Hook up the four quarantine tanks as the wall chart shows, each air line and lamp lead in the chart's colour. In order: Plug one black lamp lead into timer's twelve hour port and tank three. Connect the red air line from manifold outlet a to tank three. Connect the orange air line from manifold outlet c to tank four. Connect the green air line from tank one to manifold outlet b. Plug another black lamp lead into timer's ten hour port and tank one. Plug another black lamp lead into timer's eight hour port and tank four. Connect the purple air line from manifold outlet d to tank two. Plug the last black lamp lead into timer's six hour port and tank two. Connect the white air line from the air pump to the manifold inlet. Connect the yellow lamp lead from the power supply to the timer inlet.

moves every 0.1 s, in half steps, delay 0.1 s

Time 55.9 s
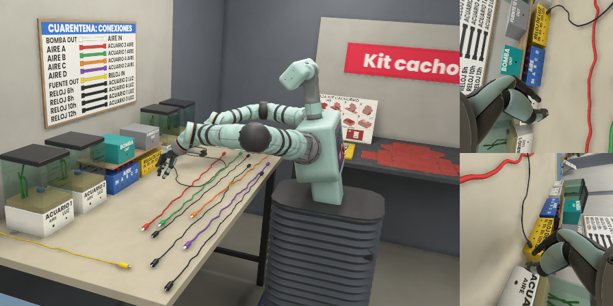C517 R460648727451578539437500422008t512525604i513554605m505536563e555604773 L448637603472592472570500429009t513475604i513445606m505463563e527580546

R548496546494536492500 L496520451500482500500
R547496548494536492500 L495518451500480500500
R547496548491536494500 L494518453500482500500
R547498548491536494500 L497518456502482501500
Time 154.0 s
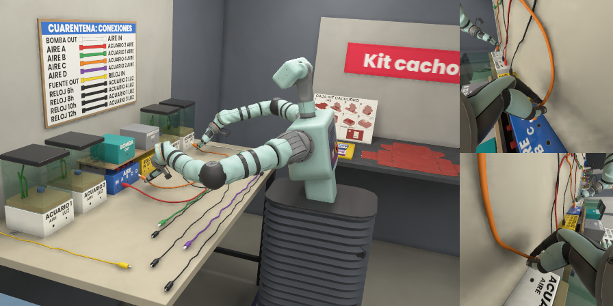C517 R471660777442574534468517407000t512531604i513547605m505538553e572602790 L428661652434575507471483406000t513469604i514454606m505462554e496621574

hold
Rm500500501
hold
hold
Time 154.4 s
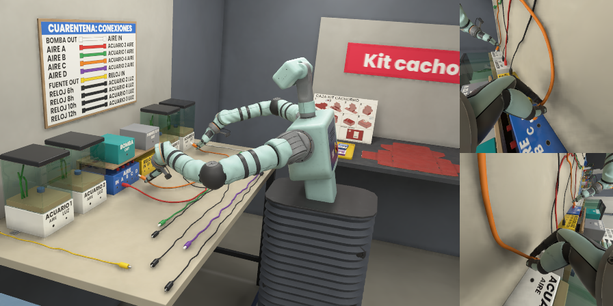C517 R471661777442574534468517407000t512531604i514547605m505538554e572602790 L428661652434575507471483406000t513469604i514454606m505462554e496621574

hold
hold
hold
hold
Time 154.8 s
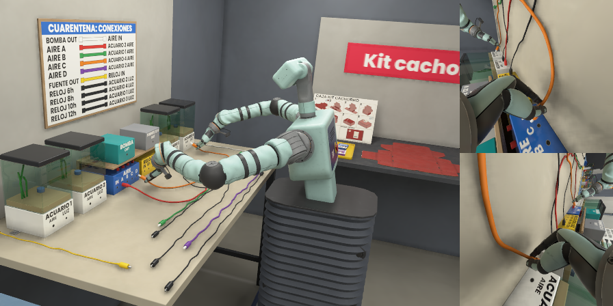C517 R471661777442574534468517407000t512531604i514547605m505538554e572602790 L428661652434575507471483406000t513469604i514454606m505462554e496621574

hold
hold
hold
hold
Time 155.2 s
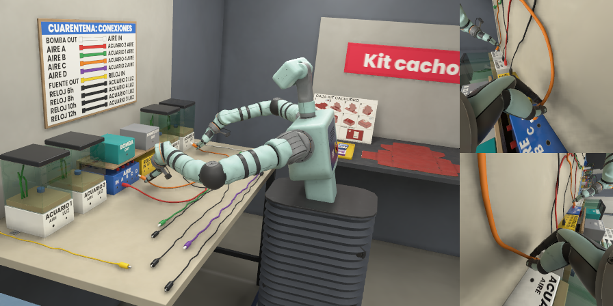C517 R471661777442574534468517407000t512530604i514547605m505538554e572602790 L428661652434575507471483406000t513469604i514454606m505462554e496621574

hold
hold
hold
hold
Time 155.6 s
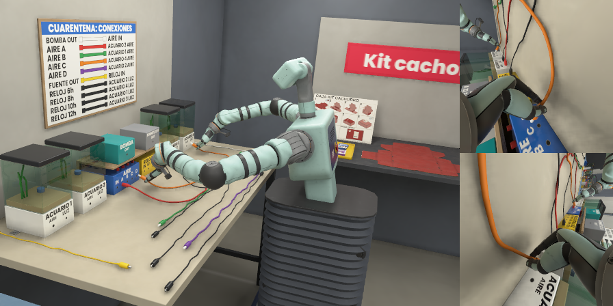C517 R471661777442574534468517407000t512530604i514547605m505538554e572602790 L428661652434575507471483406000t513469604i514454606m505462554e496621574

hold
R502496501499498502500
R503496503501494502500
R505498505503488505500
R507498506502484509500
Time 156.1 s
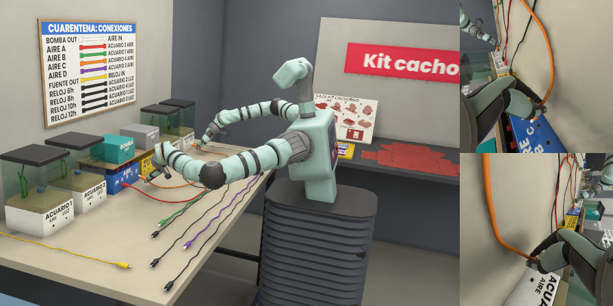C517 R471660778440573532471517406000t512530604i514547605m505538554e573604791 L428661652434575507471483406000t513469604i514454606m505462554e496621574

R506498508501482511500
R506498510503480511500
R506498508504480509500
R505498505502484507500i501493498
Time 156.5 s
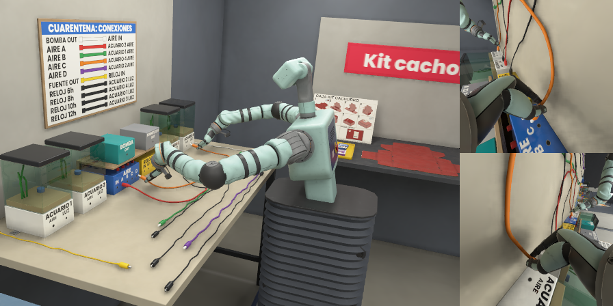C517 R472661779431568524483518403000t513531604i514547605m505538554e576609791 L428661652434575507471483406000t513468604i514454606m505462554e496621574

R505498503500488506500t501506499i501494498
R505498503500490506500
hold
R502496501499496502500
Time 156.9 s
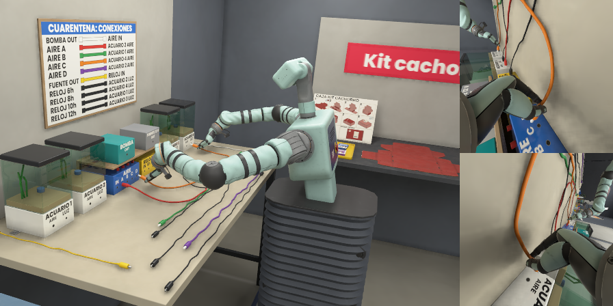C517 R473661780426565518491518402000t513531604i514547605m505538554e577612791 L428661652434575507471483406000t513469604i514453606m505462554e496621574

hold
hold
hold
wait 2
R501500502 L500500500
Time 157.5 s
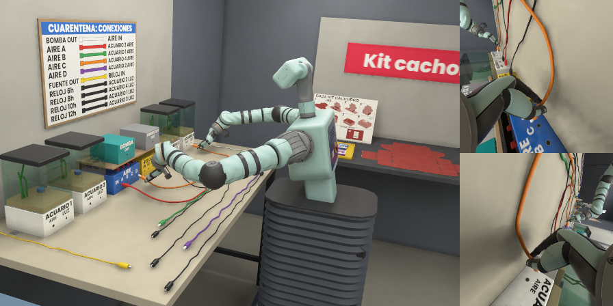C517 R473661780425564517493517402000t513531604i514547605m505538554e576612791 L428661652434575507471483406000t513469604i514453606m505462554e496621574

R498504508e486502496 L496504499
R492512514 L488510499
R488514522 L484516500
R491514518 L486514498
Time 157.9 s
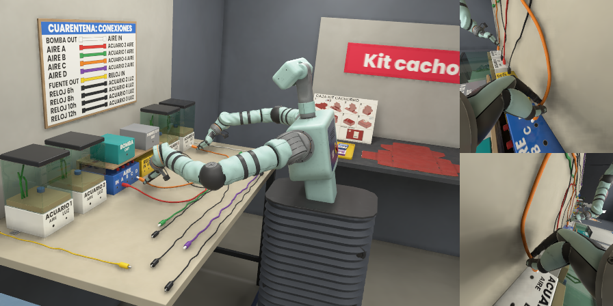C517 R471663784425564517493517402000t513531604i514547605m505538554e574614790 L425663653434575507471483406000t513469604i514453606m505462554e496623576

R496508514 L492508498
R498502506 L497502497
L501498498
R502496499
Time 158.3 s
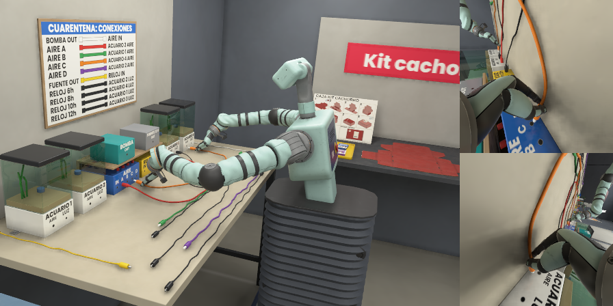C517 R470665786425564517493517402000t513531604i514548605m505538554e572616790 L424665652434575507471483406000t513469604i514453606m505462554e496624577

hold
hold
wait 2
R498488491 L499494502
R495480486 L497492503
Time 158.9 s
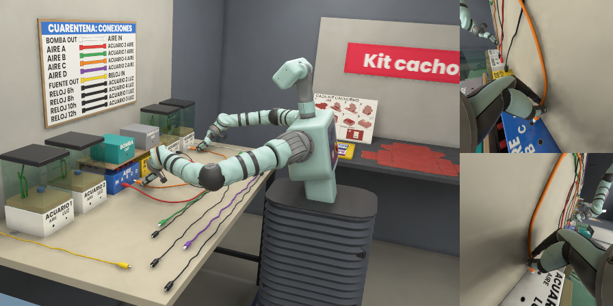C517 R470665786425564517493517402000t513531604i514547605m505538554e572615790 L424665652434575507471483406000t513469604i514453606m505462554e495623577

R494484490 L495492503
R495490497 L496494501
R494494498 L496494501
R494494498 L495492503500500500500
